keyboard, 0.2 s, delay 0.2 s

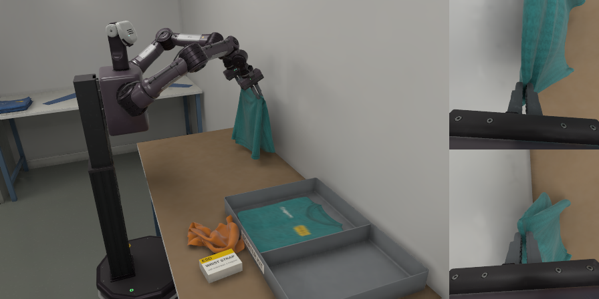R 144 475 1705, 43 89 14, -85 45 -27, 7. L 75 472 1910, 44 89 14, -84 46 -28, 5. Base. Camera 1645, -2 40 92, 100 5 0

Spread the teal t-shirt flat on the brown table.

R> x1 L> x5
